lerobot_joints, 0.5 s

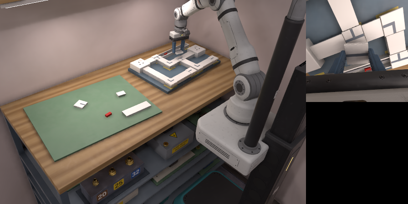R joints 17 42 83 0 56 -5, 650 -180 969, -1 1 -100, 22 98 1, 48. Torso joints 532. Base. Camera -377 969 1744, 58 -54 -61, -66 -75 4
{"j1.pos": 17.1, "j2.pos": 42.0, "j3.pos": 83.0, "j4.pos": 0.4, "j5.pos": 55.8, "j6.pos": -4.5, "grip.pos": 44, "t1.pos": 532.5, "forward.pos": 0.0, "left.pos": 0.0, "turn_left.pos": 0.0}

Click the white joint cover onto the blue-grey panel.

{"j1.pos": 21.5, "j2.pos": 58.6, "j3.pos": 52.8, "j4.pos": 0.2, "j5.pos": 69.1, "j6.pos": -24.0, "grip.pos": 35, "t1.pos": 532.5, "forward.pos": 0.0, "left.pos": 0.0, "turn_left.pos": 0.0}
